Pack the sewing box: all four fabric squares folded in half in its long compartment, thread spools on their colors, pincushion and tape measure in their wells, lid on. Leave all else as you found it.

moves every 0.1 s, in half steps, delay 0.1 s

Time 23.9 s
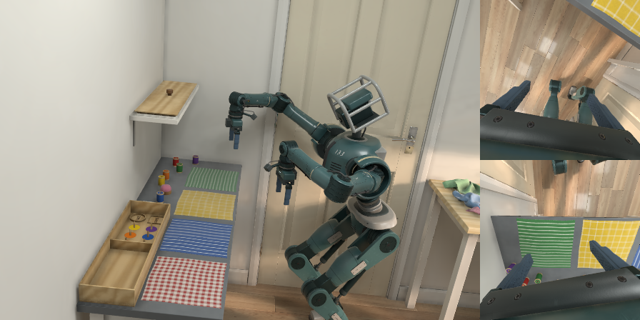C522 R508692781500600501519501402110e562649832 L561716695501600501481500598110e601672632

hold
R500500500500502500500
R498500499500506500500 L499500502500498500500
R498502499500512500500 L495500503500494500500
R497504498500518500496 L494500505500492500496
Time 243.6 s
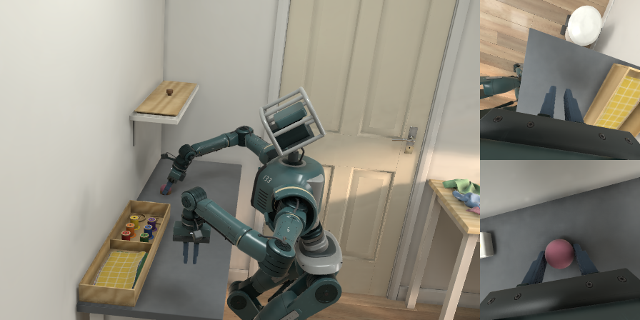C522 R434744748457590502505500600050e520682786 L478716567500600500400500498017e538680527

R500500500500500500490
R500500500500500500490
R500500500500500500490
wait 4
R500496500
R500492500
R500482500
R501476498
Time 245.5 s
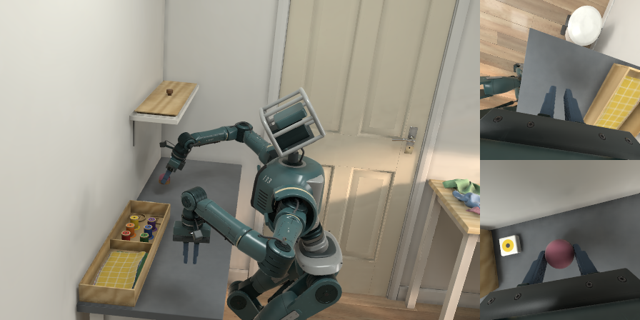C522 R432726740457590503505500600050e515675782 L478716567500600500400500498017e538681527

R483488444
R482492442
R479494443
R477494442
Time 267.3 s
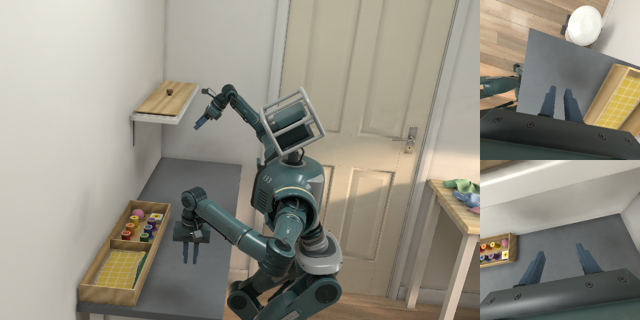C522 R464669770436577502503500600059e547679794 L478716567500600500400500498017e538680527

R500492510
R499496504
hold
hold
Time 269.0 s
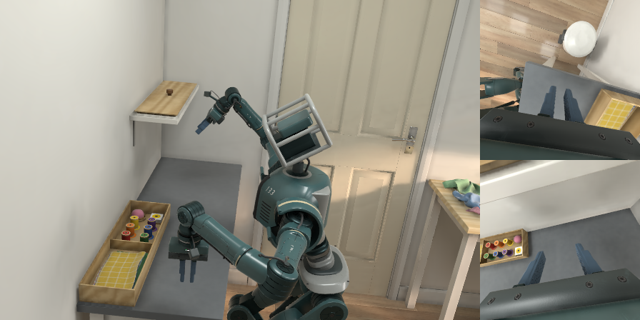C522 R467667747436577504506500600059e551679767 L478716542500600500400500500017e538680501

hold
hold
hold
hold
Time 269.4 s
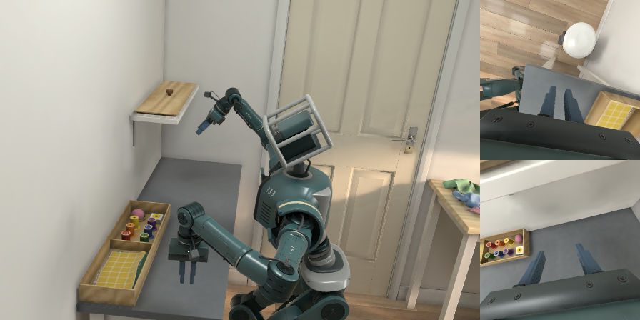C522 R467668746436577503506500600059e551679767 L478716542500600500400500500017e538680500

hold
R500498500 L500498500
R500490500e500490500 L500490500e500490500
R500478500e500476500 L500478500e500476500
R500466500e500464500 L500466500e500464500
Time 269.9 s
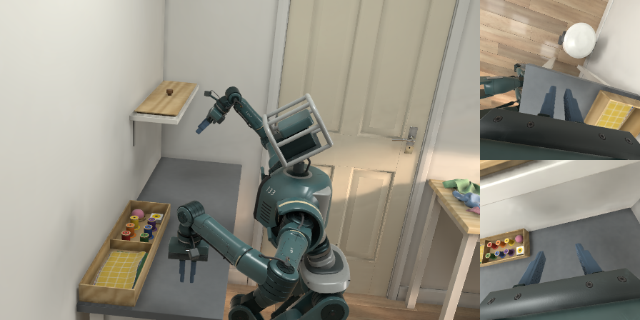C522 R467665746436577503506500600059e551676767 L478713541500600500400500500017e538678500

R500456500e498456499 L500456500e500458500
R500446500e494452498 L500446500e497456500
R500450500e496456499 L500450500e497458500
R500462500e500462500 L500460500e500462500
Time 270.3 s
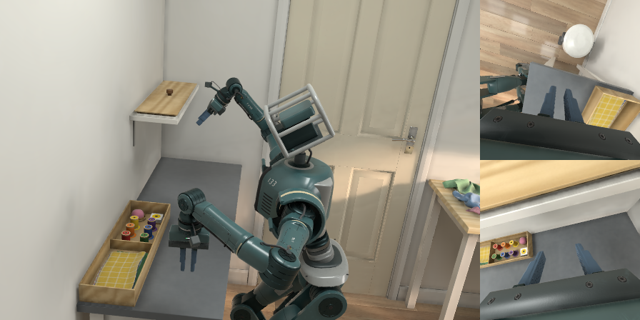C522 R467654746436577503506500600059e550666767 L478703541500600500400500500017e537669501

R500466500e500464500 L500464500e500464500
R500462500e500464500 L500464500e500462500
R500464500e500464500 L500466500e500464500
R500464500e500464500 L500464500e500464500
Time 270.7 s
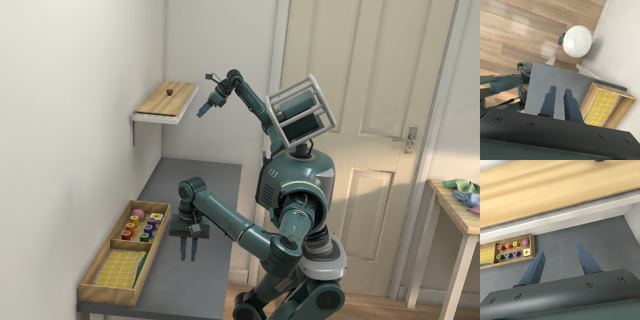C522 R467646746436577503506500600059e550658767 L478695541500600500400500500017e537661501

R500466500e502464501 L500464500e500464500
R500464500e502462501 L500462500e500462500
R500458500e500458500 L500458500e500458500
R500458500e500458500 L500458500e500456500
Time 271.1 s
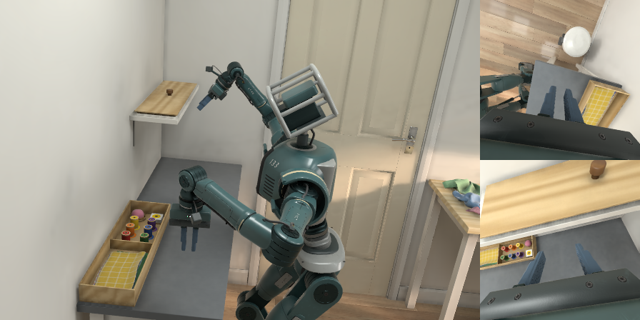C522 R467638746436577503506500600059e550650767 L478686541500600500400500500017e537652501

R500458500e502458501 L500460500e500458500
R500466500e504460501 L500466500e503458500
R500476500e507470501 L500476500e504466498
R500490500
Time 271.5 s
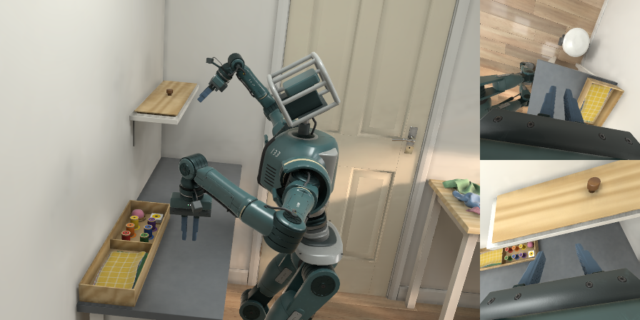C522 R467631746436577503506500600059e551642767 L478679541500600500400500500017e538643500

L500498500
hold
hold
hold
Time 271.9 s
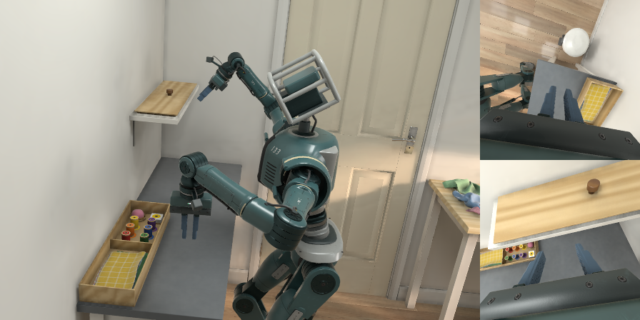C522 R467630746436577503506500600059e551641767 L478678541500600500400500500017e538643500

R498498503
R494496508
R489494514
R484492520
R478490528
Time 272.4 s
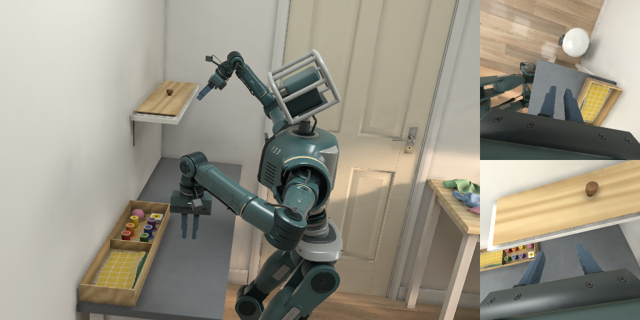C522 R466629748436577503506500600059e550640767 L478678541500600500400500500017e538643500

R471488533
R467488535
R466490537500500500497
R465492539
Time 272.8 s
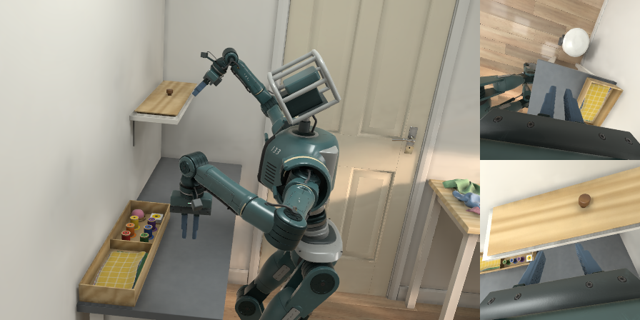C522 R459627756436577503505500600059e545638766 L478678541500600500400500500017e538643500

R465492539502500501500
R465494536
R462496536
R462498536
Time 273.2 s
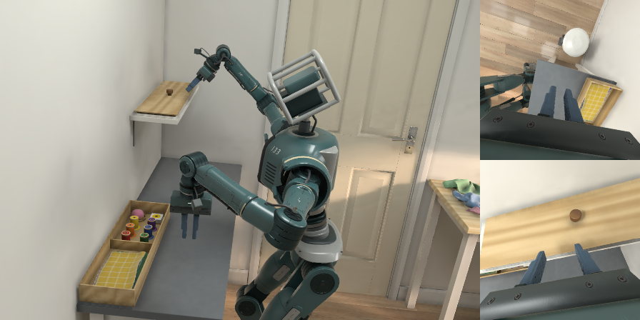C522 R451625764436577503505500600056e540635764 L478678541500600500400500500017e538643500

R461500533
R461502533
R460502532e471480488
R461502530e474480488
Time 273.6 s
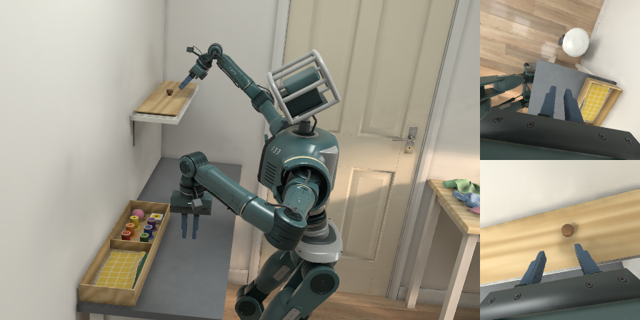C522 R442626771436577503505500600056e533631762 L478678541500600500400500500017e538643500

R463502527
R470504522
R474504517
R483502512
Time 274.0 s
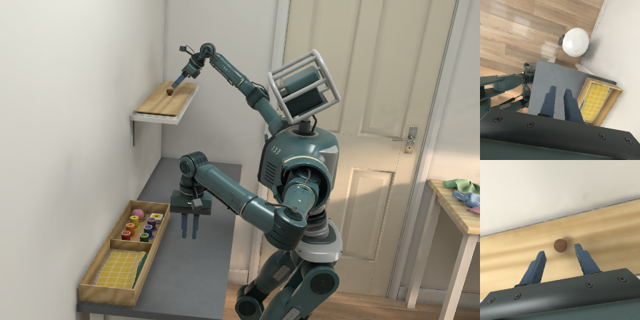C522 R435626777436577503505500600056e528628759 L478678541500600500400500500017e538643500

R489500507
hold
R499500502
hold
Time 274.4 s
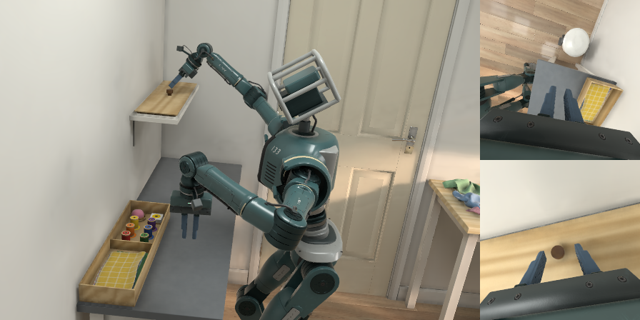C522 R433627778436577504505500600056e527628758 L478678541500600500400500500017e538643500

R500500500
hold
R498502499
R498504499
R498508499
R496512499
R494514498
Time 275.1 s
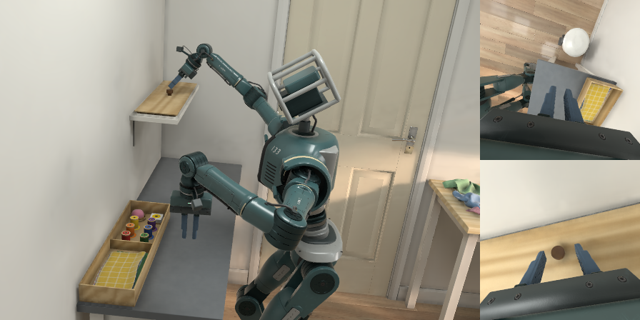C522 R432628778436577504505500600056e527629758 L478678541500600500400500500017e538643500

R495514496
R495514496
R494514498
R494516498
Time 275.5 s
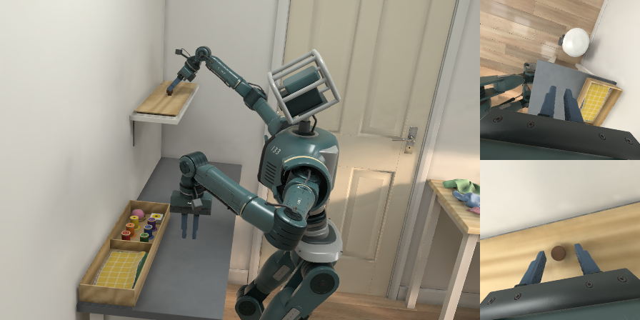C522 R431631777436577504505500600056e527630759 L478678541500600500400500500017e538643500

R495516496
R495512496
R496512499
R496510499
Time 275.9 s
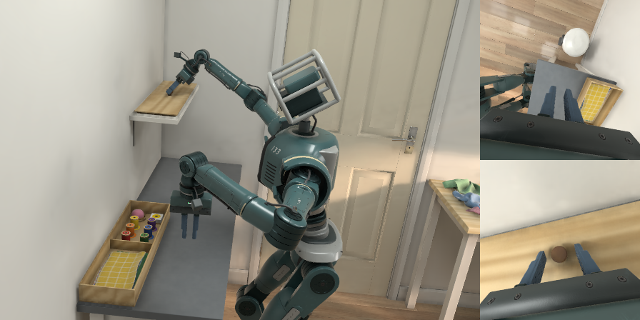C522 R430634776436577504505500600056e527631759 L478678541500600500400500500017e538643500

R498506499
hold
hold
hold
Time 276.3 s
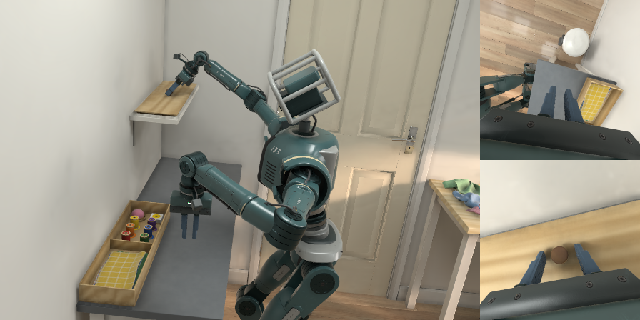C522 R429635776436577504505500600056e528632760 L478678541500600500400500500017e538643500

R500500500500500500460
R500500500500500500460
R500500500500500500460
R500500500500500500460
R500500500500500500464
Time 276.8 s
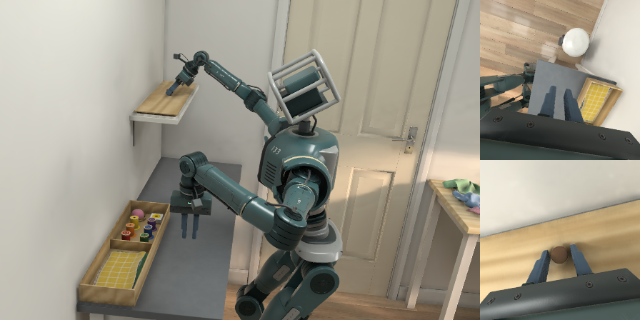C522 R429635776436577504505500600031e528632760 L478678541500600500400500500017e538643500

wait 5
R500498500
R500496500
R500492500
R501486498
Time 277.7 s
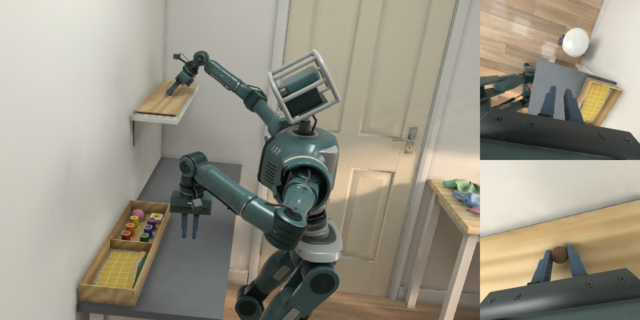C522 R429635776436577504505500600029e527632759 L478678542500600500400500500017e538643500

R504482498
R506482499
R507480498
R510480497
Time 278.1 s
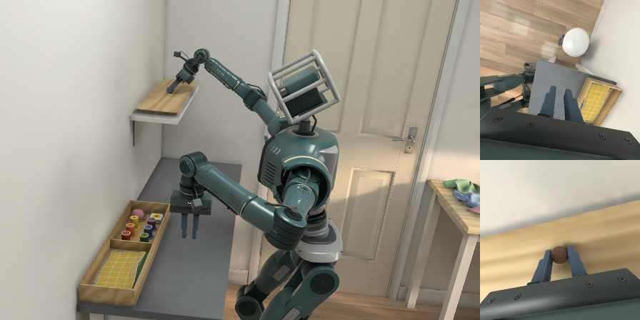C522 R430632776436577504505500600029e527630759 L478678541500600500400500500017e538643500

R514482495
R514486495
R514488495
R511490496
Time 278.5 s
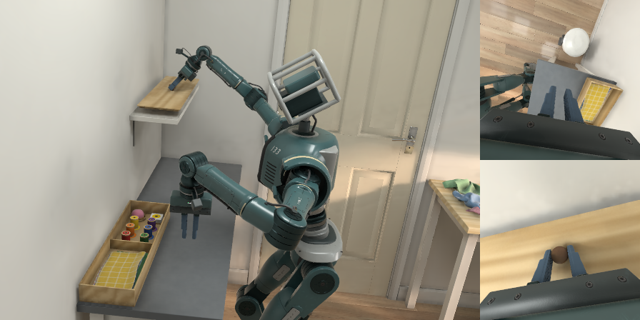C522 R433629776436577504506500600029e528630759 L478678542500600500400500500017e538643500

R508494496
R506496499
hold
hold
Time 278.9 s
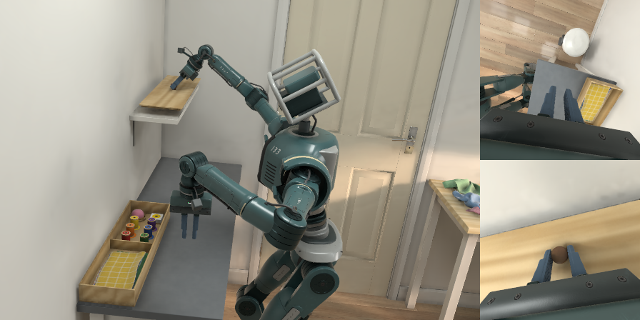C522 R434628775436577504505500600029e529630760 L478678542500600500400500500017e538643500

R501498498
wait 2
R500498497
R501498493
R501498486
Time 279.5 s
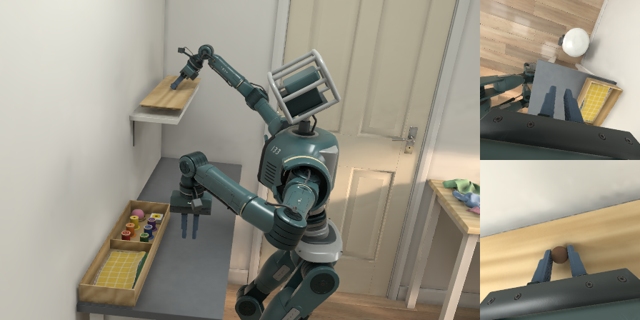C522 R434628775436577504505500600029e529630760 L478678542500600500400500500017e538643500

R500496480
R498496473
R499498466
R499498459
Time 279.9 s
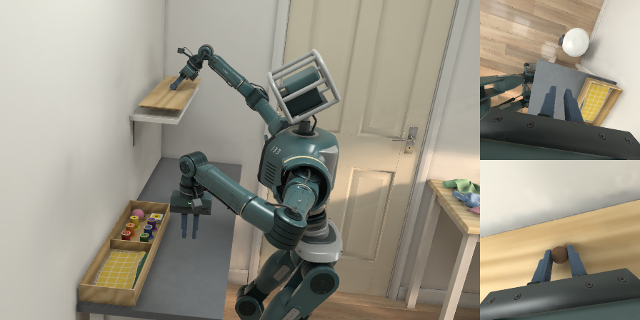C522 R434628770436577504506500600029e529630760 L478678542500600500400500500017e538643500

R498496453
R499496446
R500496439
R499496430e500494497
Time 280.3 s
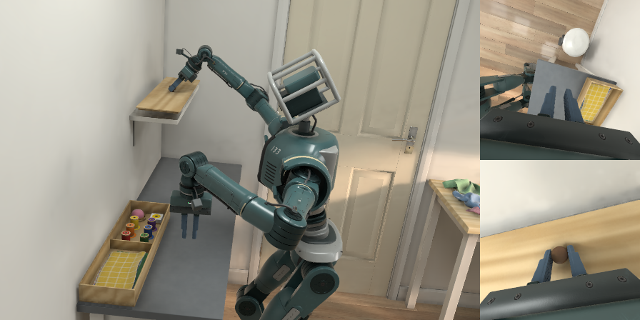C522 R434627759436577504506500600029e529631760 L478678541500600500400500500017e538643500

R497498426e494490495
R496496421e491490493
R497498419
R498496418
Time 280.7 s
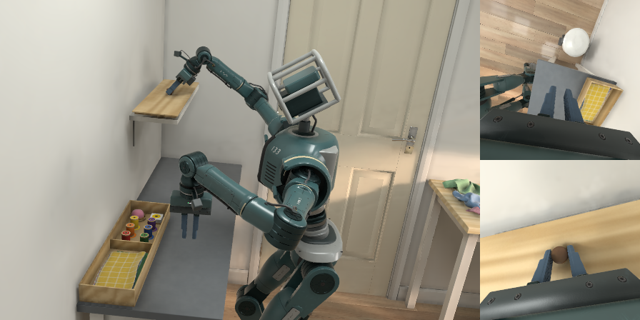C522 R433627743436577504506500600029e527628758 L478678541500600500400500500017e538643500

R497496416
R496496418
R496498418
R497498416
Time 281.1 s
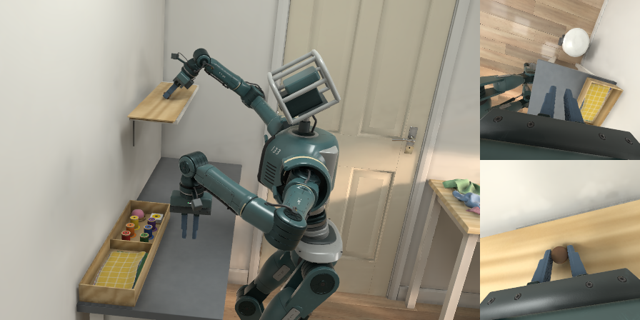C522 R433627724436577504506500600029e521625755 L478678541500600500400500500017e538643500

R497498416
R497498416e471476472
R496498418e471474469
R496496418e469476465
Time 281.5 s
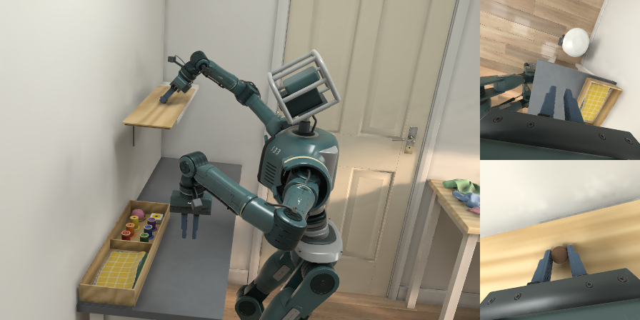C522 R432627706436577504506500600029e515621748 L478678541500600500400500500017e538643500

R496498418
R497498416
R497496416
R496496418
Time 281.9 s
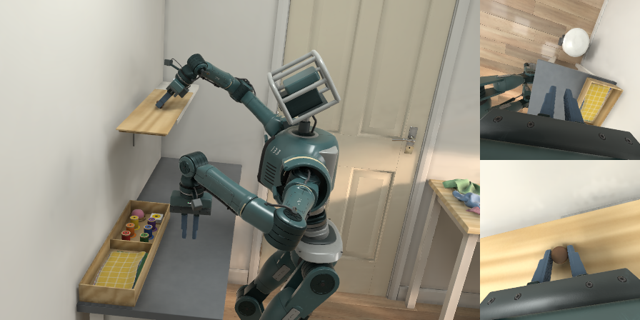C522 R432627688436577504506500600029e507616739 L478678541500600500400500500017e538643500

R497498416
R496500418
R496500418
R497498416
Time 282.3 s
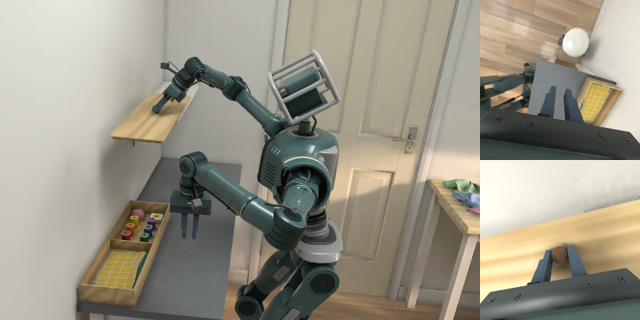C522 R431627670436577504506500600029e500612727 L478678541500600500400500500017e537643500

R497498416e476478436
R495498415e478480434
R496498418e480484431
R496500418
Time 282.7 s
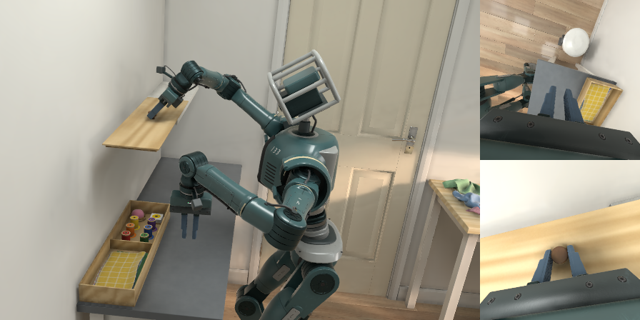C522 R430627651436577504506500600029e495608712 L478678541500600500400500500017e538643500

R496500418
R496498421
R497500426
R496500434
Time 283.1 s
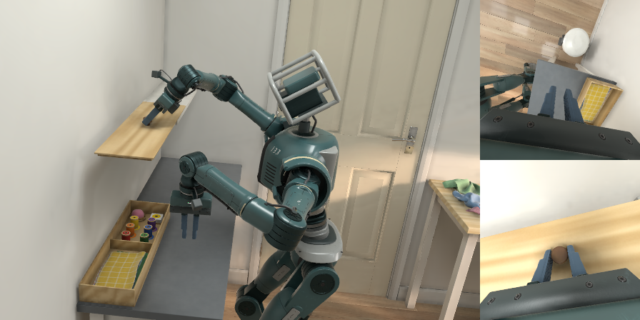C522 R429627633436577504505500600029e492607696 L478678541500600500400500500017e538643500

R497500439
R497502445
R498506453
R498510460
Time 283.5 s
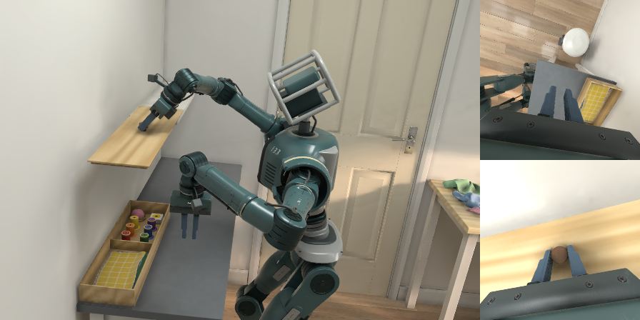C522 R429628620436577504505500600029e492607684 L478678541500600500400500500017e538643500

R499512466
R498510473
R499506479
R500504487
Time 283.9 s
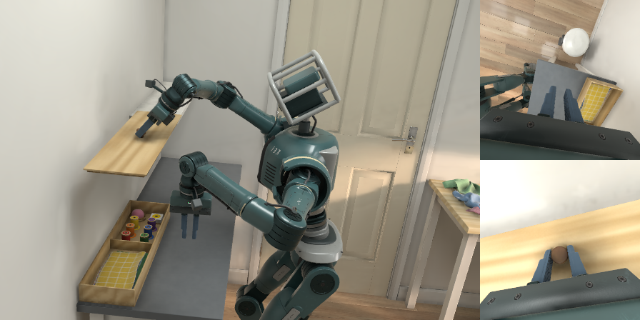C522 R428631613436577503505500600029e492608678 L478678541500600500400500500017e538643500

R501502493
hold
R501498498
hold
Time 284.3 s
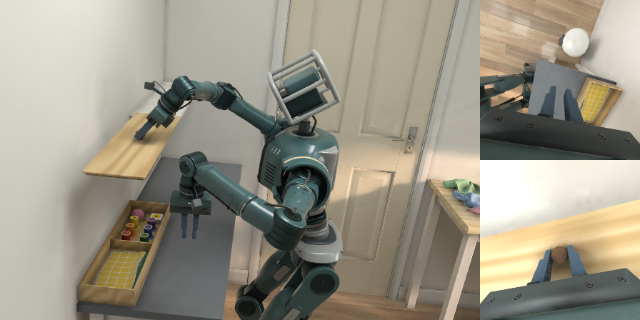C522 R428632612436577503505500600029e492609677 L478678541500600500400500500017e538643500

hold
R500500500
R500504500
R500512500
R502518501
R502524501
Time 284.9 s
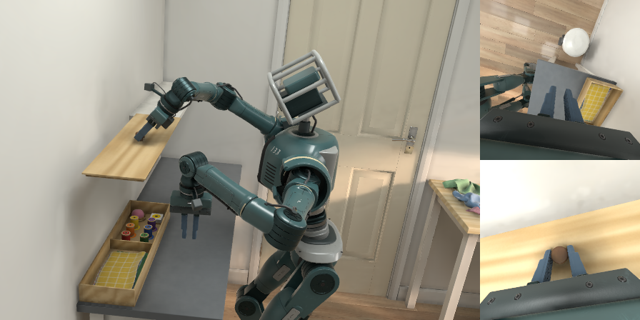C522 R428634612436577503505500600029e491610678 L478678541500600500400500500017e538643500

R500530500
R500538500
R500542500
R502548501
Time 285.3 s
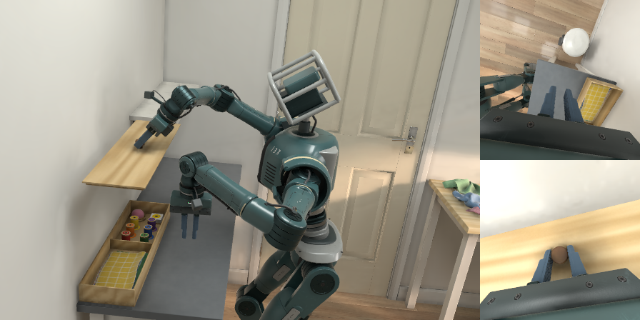C522 R428641612436577503505500600029e489613680 L478678541500600500400500500017e538643500

R503558500
R500562500
R499564502
R500564503
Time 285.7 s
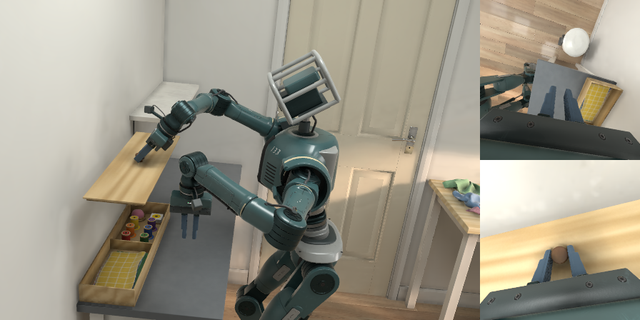C522 R428654612436576503505500600029e486619682 L478678541500600500400500500017e538643500

R501564506
R501566508
R500566510
R499566512
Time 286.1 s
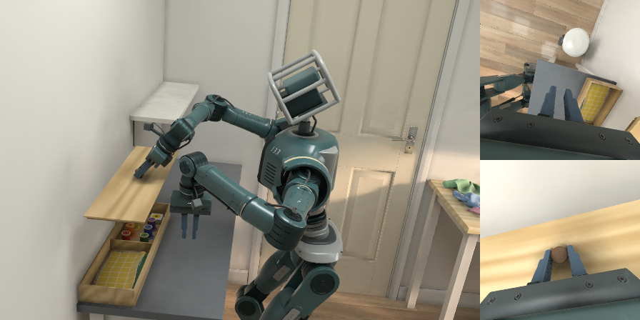C522 R428669613436577503505500600029e484625684 L478678541500600500400500500017e538643500

R499564512
R500566513
R499566514
R499564512e495522503
